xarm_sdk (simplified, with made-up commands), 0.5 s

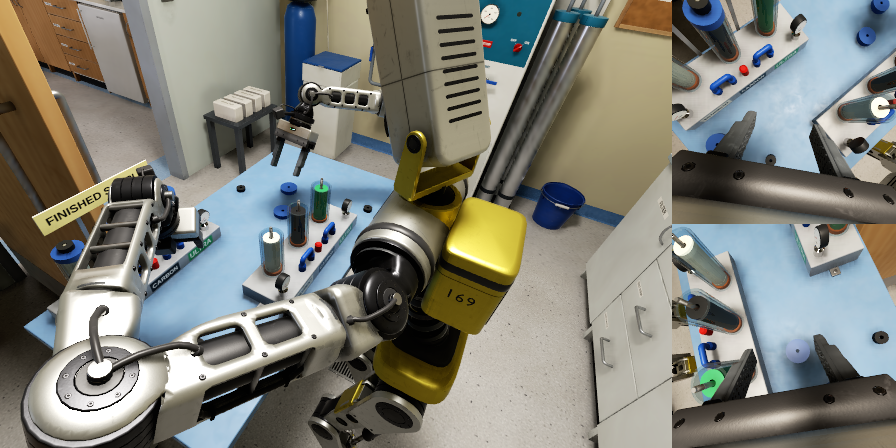R 472 -198 183, 4 52 -85, 99 -10 -1, 72. L 445 203 225, 30 -36 -88, -77 -64 0, 67. Base. Camera -17 498 717, 31 -69 -66, -88 -47 8
right.set_servo_cartesian([471.6, -198.4, 183.2, -179.4, -31.3, 83.9])
right.set_gripper_position(554)
left.set_servo_cartesian([444.9, 203.5, 224.6, -180.0, -28.3, -50.3])
left.set_gripper_position(517)
base.move(0.0, 0.0, 0.0)

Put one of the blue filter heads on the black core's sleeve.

right.set_servo_cartesian([485.9, -195.2, 65.7, -179.9, -28.5, 81.3])
left.set_servo_cartesian([445.1, 202.9, 224.5, -180.0, -28.3, -50.3])
base.move(-0.1, 0.0, 0.0)
